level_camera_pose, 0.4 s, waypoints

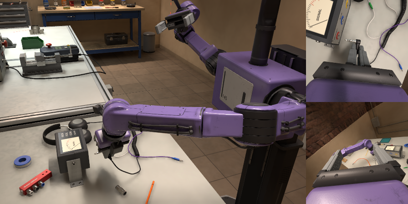R 68 164 914, -37 7 -93, -87 32 37, 94. L -134 525 685, -23 88 41, 87 0 50, 10. Base. Camera 610, 1 45 90, 100 -2 0
R517541479463507407413532537094 L467631421477588541587500550010 B500500500

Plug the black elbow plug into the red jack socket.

L464631420482589543593501537000
